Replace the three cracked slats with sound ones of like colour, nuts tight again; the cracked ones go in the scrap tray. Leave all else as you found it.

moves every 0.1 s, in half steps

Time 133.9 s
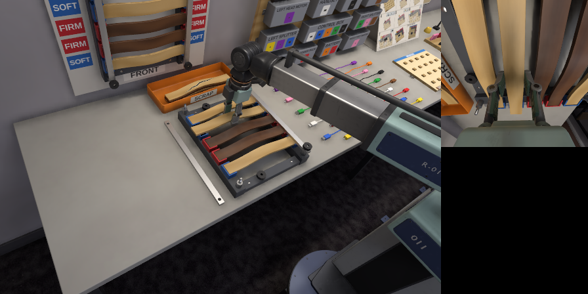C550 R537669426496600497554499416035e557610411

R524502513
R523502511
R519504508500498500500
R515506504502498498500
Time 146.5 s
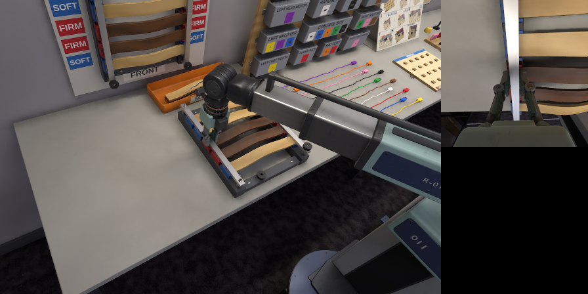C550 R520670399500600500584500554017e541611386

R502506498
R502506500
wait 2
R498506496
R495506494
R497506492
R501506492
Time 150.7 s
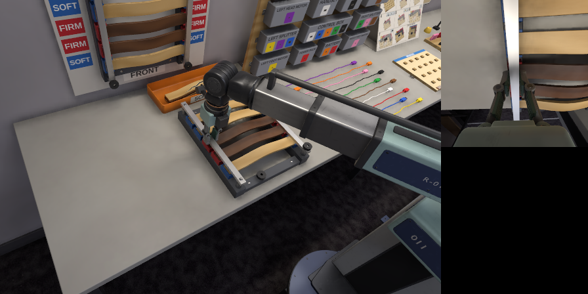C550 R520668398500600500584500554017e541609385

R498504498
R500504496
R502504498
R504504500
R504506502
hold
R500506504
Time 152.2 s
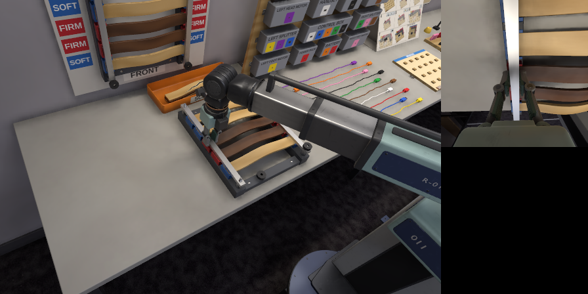C550 R520670398500600500584500554017e541611386

R500504500
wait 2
R498504498
R496506496
R497508494
R499508494
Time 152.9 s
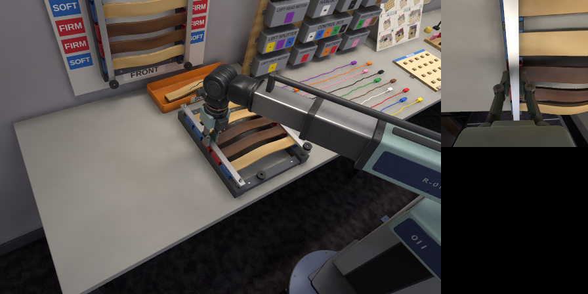C550 R520670398500600500584500554017e541611385

R504508496
R506508497
R506508501
R504508504
R503508506
R499508506
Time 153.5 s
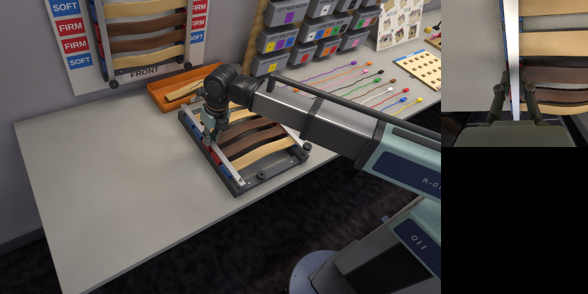C550 R520670399500600500584500554017e541611386

R494508503
R492506501
R494506497
R495508494
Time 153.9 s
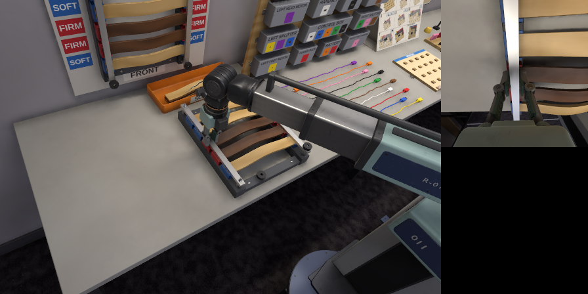C550 R520670399500600500584500554017e541611386

R498508496
R502508498
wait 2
R498508496
R495508494
R497508492
R501508490
R505508491
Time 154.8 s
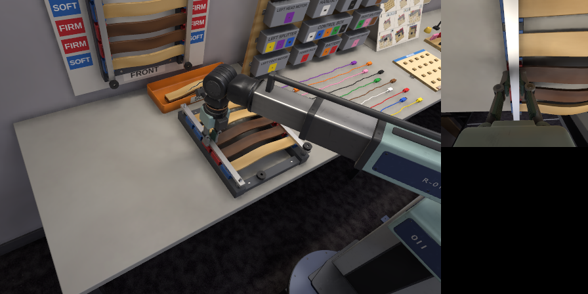C550 R520670399500600500584500554017e541611385

R508508495
R508506501
R507506505
R503506508
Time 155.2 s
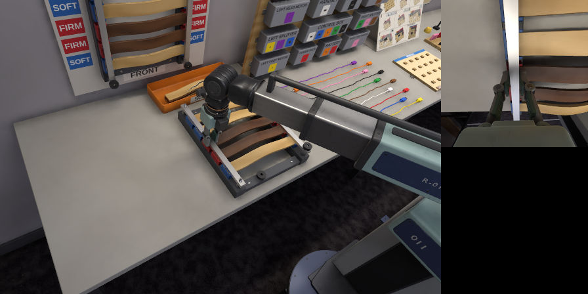C550 R520670398500600500584500554017e542611386

R497506506
R492506505
R490506501
R492506497
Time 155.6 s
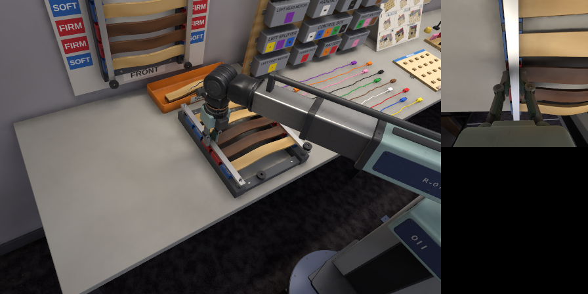C550 R520670399500600500584500554017e541611386

R491506493
R498506496
R502508498
R502508500
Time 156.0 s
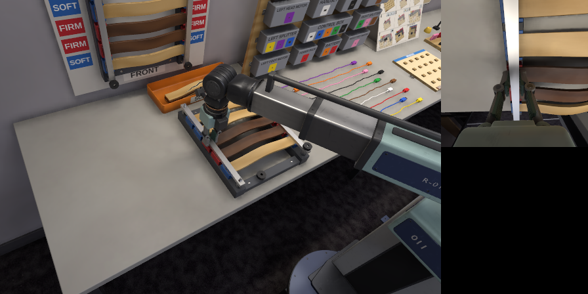C550 R520670399500600500584500554017e541611386

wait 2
R502498498
R502488498
R502476498
R500468500
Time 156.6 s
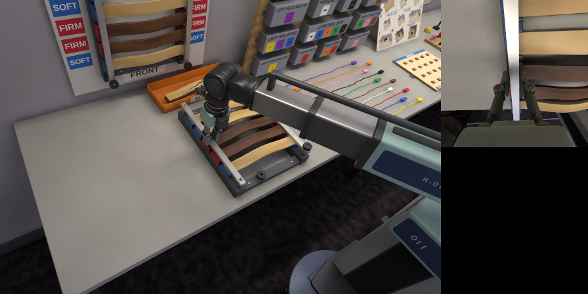C550 R520668398500600500584500554017e541609385

R500468500
R500472500
R500480500
hold
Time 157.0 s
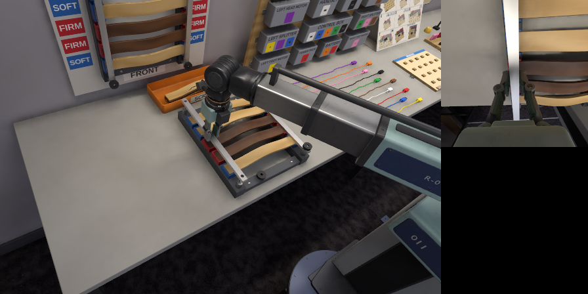C550 R520664398500600500584500554017e541605385

hold
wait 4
R500508500
R500516500
R500524500
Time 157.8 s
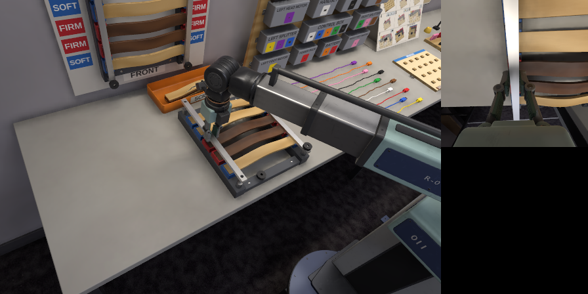C550 R520665399500600500584500554017e541606386

R500522500
R498516498
R498508498
R500504496
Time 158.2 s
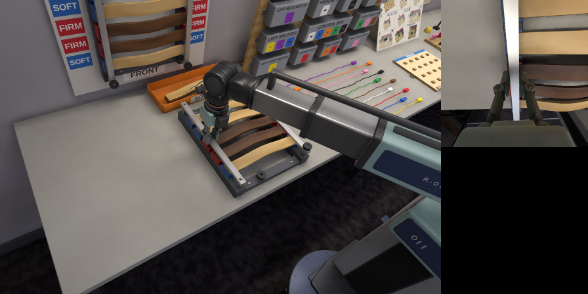C550 R520668398500600500584500554017e541609386

hold
R504504498
R504504500
R504504502
R502506504
hold
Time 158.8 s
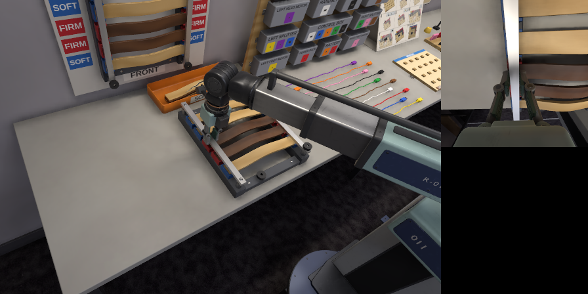C550 R520668398500600500584500554017e541609386

R498506504
hold
R496506502
R498502498
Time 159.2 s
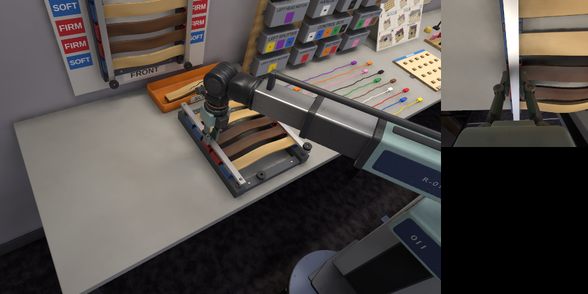C550 R520669399500600500584500554017e541610386

R500504498
R502508498
R502510498
R502508500
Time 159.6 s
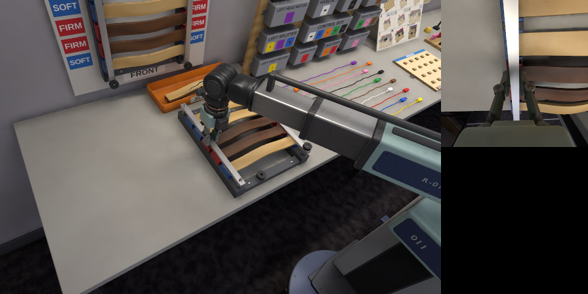C550 R520670399500600500584500554017e541611386

R500504500
hold
hold
R500502500500500500526
hold
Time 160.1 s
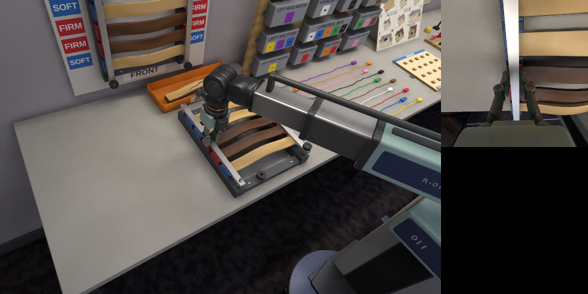C550 R520670399500600500584500554017e541611386

hold
R500502500
hold
hold
R500492500
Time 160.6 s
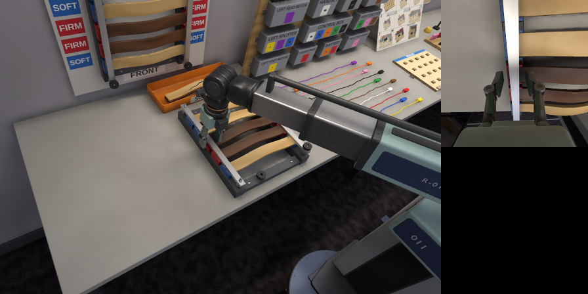C550 R520671399500600500584500554044e541611386

R500480500
R500464502
R500448504500498500500
R498446516500494500500
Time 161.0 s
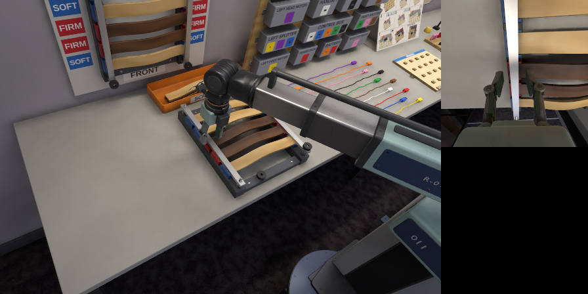C550 R520665399500600500584500554044e541607386

R498456534500488500500
R495476561500482500500
R494490587500474500500
R492498610500468500500
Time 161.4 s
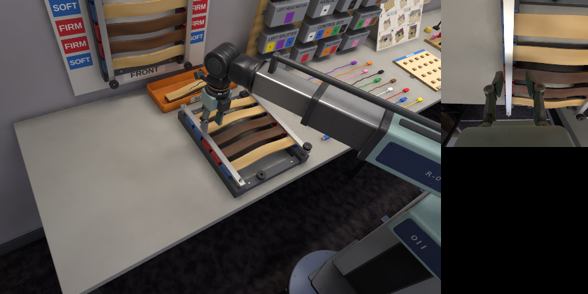C550 R519659408500600500578500562044e540602394

R490500626500462500500
R491500632500460500500
R490500630500460500500
R491506618502466500500
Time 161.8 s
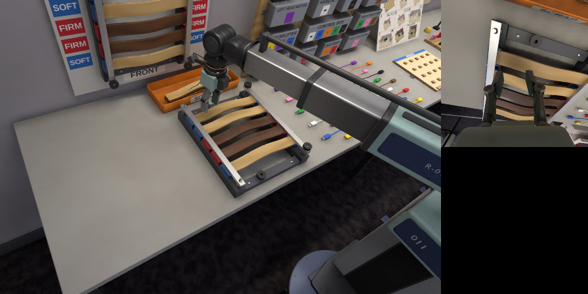C550 R518659431500600499562501579044e537602415

R493514597502472500500
R494532571502478500500
R497550545500486500500
R498558522
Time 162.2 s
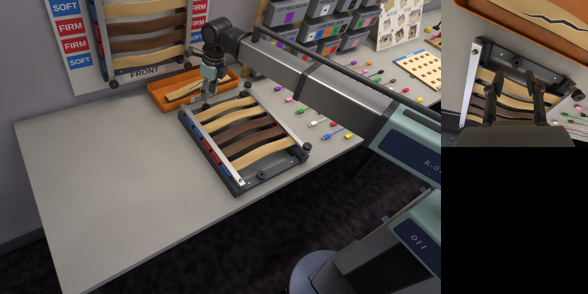C550 R517663444500600500550500587044e535606428

R499552508
R500536502
R500518500502500500500
hold
